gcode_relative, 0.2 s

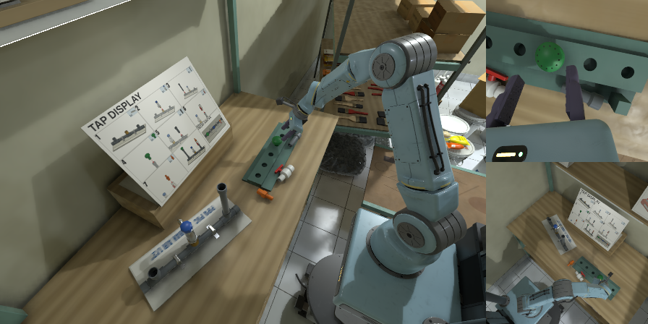R 545 -281 98, 50 20 -84, 38 -93 0, 58. Camera 337 430 723, 33 -56 -76, -88 -47 -4

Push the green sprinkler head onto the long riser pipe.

G91 G1 X1.7 Y-0.2 Z-5.5
